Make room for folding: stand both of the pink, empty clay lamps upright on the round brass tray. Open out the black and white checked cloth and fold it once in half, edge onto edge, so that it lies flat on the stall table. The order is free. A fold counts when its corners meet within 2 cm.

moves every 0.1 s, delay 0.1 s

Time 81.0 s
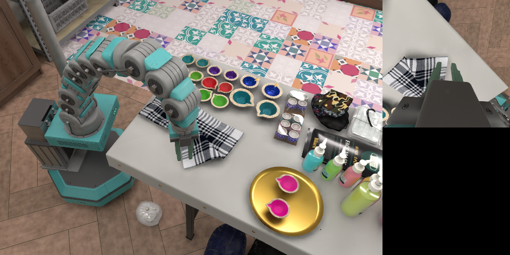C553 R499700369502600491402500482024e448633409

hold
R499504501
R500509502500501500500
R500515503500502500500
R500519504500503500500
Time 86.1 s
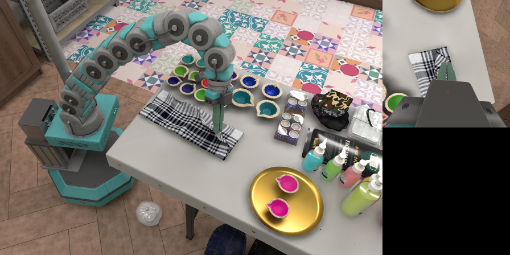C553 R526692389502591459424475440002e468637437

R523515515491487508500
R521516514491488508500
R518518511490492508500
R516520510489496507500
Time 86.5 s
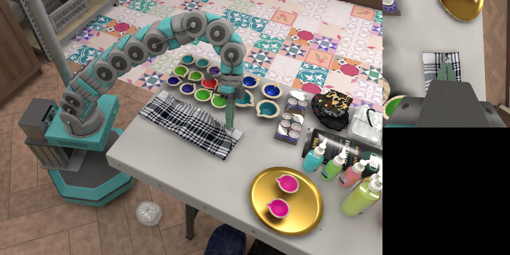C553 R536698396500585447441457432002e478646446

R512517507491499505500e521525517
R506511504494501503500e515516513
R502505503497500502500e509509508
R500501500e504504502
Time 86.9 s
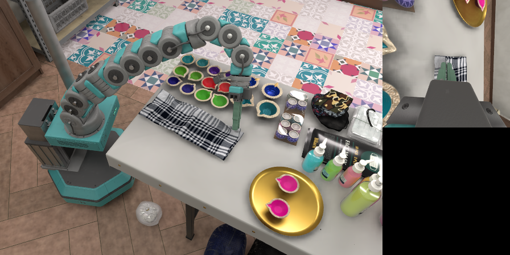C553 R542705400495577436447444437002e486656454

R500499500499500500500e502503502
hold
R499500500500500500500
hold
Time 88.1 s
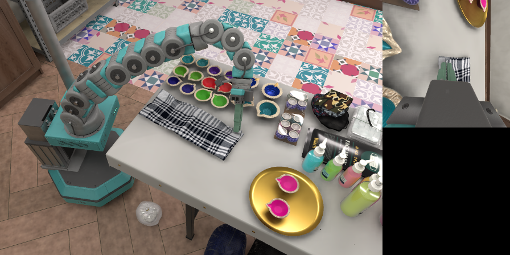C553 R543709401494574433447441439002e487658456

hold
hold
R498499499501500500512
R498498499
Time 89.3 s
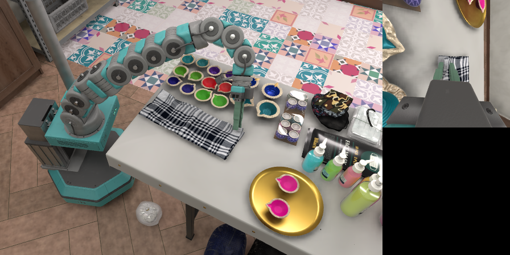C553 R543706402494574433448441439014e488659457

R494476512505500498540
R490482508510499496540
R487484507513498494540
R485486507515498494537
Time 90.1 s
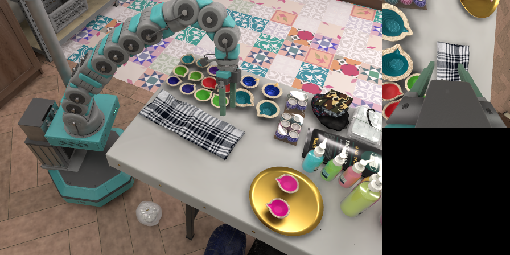C553 R533691410508592462444472422060e471638450

R484487507517498494500
R483485506516498494500
R487488505513499495500
R489490504510499496500
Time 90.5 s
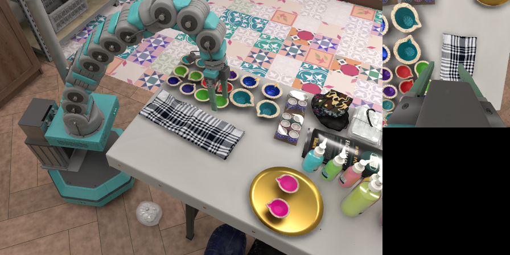C553 R527686413518597485445497416060e458630440

R494494503
R498497500502500499500
hold
hold
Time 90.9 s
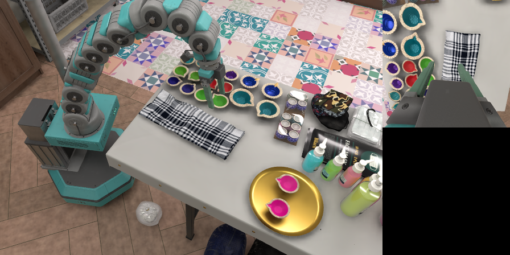C553 R525684414521597492446505416060e454628436

hold
hold
R499500499
R499500498
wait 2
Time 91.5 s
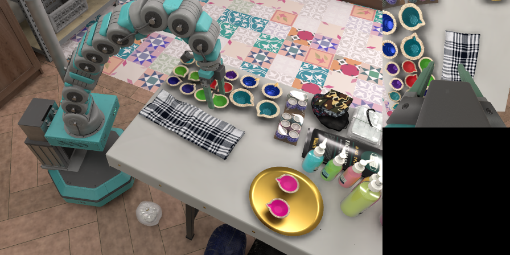C553 R525684414521597492446505416060e454628435

hold
R494501503500500501460
R487503507500499501460
R476506514501499502460
R467509520502499504500
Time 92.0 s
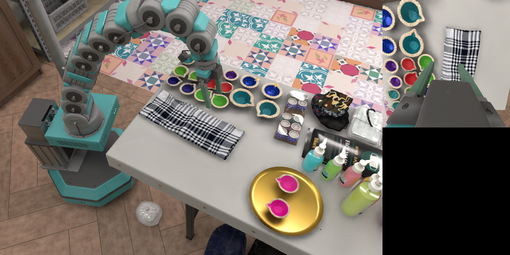C553 R521685416519598492446504416055e451627436

R461510524502499505460
R458511526503498506460
R456512527503498506467
R457513528503499506500
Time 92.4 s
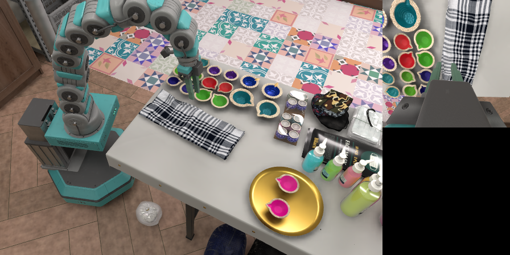C553 R504691427513599495448502415019e437622438

R457513528503499506500
R458511527503498506500
R460511525502498506500
R464510522502499505500
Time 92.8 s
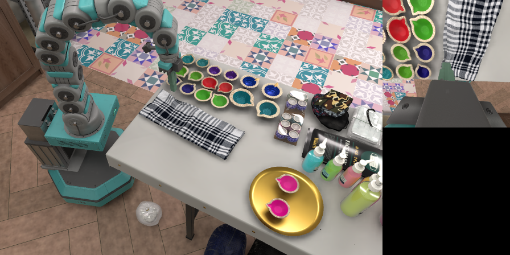C553 R485697439505600498450501414000e423619441

R474506516502499504500e485500499
R484504509e493501497
R493501504e497500499
R497499501501500501500
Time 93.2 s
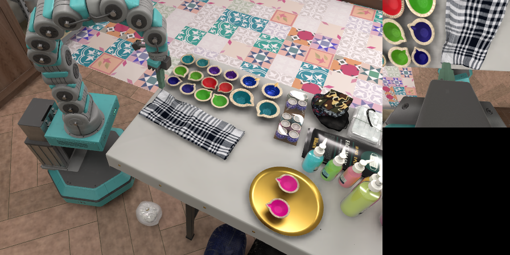C553 R476700445501600500451500413000e416619442

hold
hold
R501505499
R501511498
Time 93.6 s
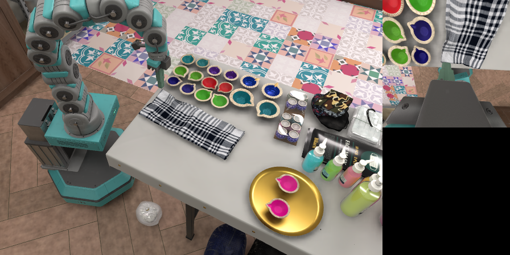C553 R475700445500600500451500413000e416619442

R501515498
R501516499
R501516500
R499514501
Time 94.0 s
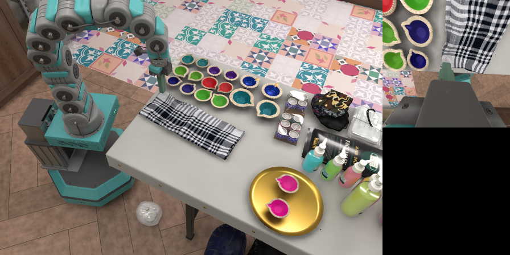C553 R476707445500600500451500413000e418621441

R498512502
R499509504
R499505505
R498502505
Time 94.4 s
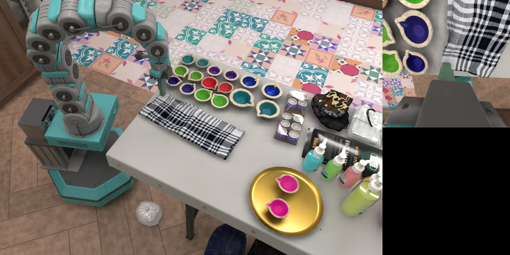C553 R476712446500600500451500413000e418623442

R498497503
R499491501
R499484499
R500478498
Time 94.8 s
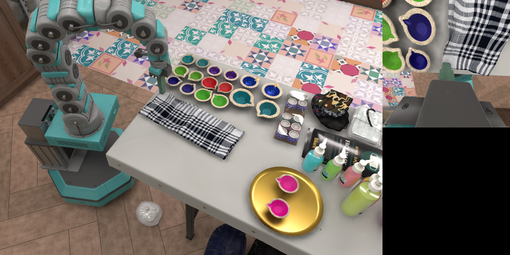C553 R475709447500600500451500413000e418622443

R500476498
R500477498
R500482499
R500488499
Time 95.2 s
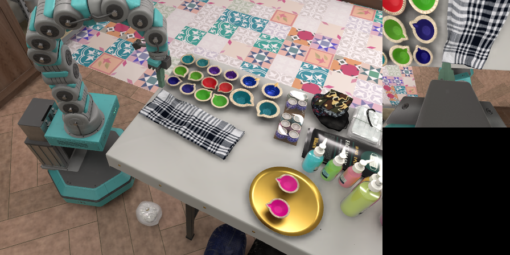C553 R476699447500600500451500413000e416619443

R499494499
hold
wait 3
R499493499500500500540
R499485499500500499540
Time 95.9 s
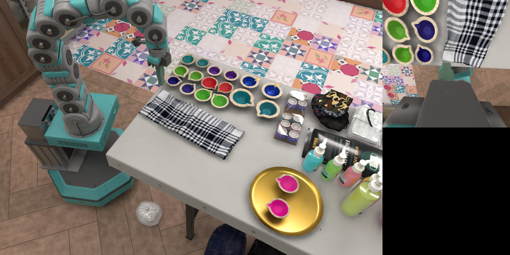C553 R476697447500600500451500413000e416618443

R498477500500500499540
R497472500500500500540
R498475500500500500540
R499483500500500499540
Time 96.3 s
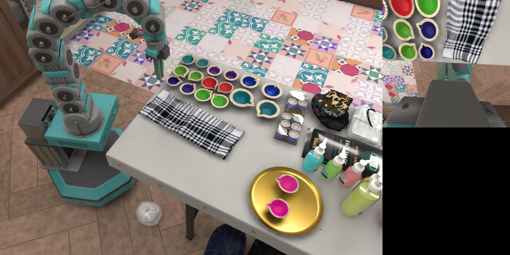C553 R475688447501600500451500413008e415616444

R499492499500500500540
R499497499500500500540
R500499499500500500535
hold
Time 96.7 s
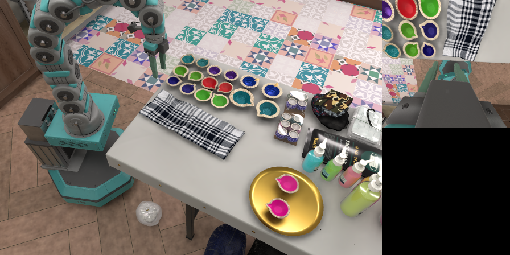C553 R475684447501600500451500413044e414614445

hold
hold
hold
hold
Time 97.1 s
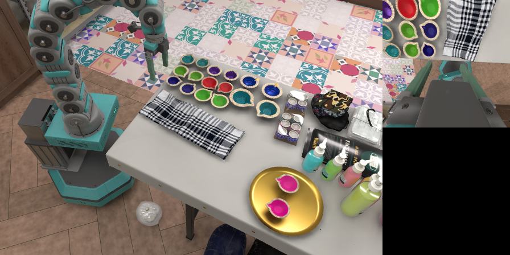C553 R475684447501600500451500413070e414614445

hold
hold
hold
hold
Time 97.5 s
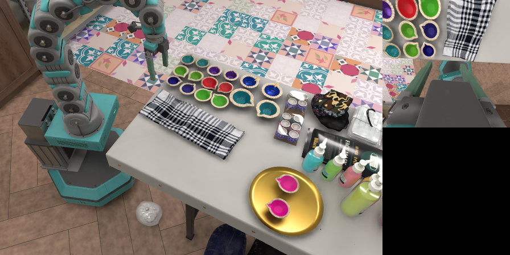C553 R475684447501600500451500413070e414614445

hold
hold
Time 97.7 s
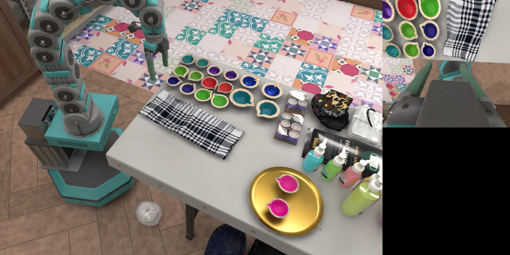C553 R475684447501600500451500413070e414614445

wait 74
R499500500
hold
hold
hold
hold
hold
hold
hold
hold
hold
hold
hold
hold
hold
hold
hold
hold
hold
hold
hold
hold
hold
hold
hold
hold
hold
hold
hold
hold
hold
hold
hold
hold
hold
hold
hold
hold
hold
hold
hold
hold
hold
hold
hold
hold
hold
hold
hold
hold
hold
hold
hold
hold
hold
hold
hold
hold
hold
hold
hold
hold
hold
hold
hold
hold
hold
hold
hold
hold
done
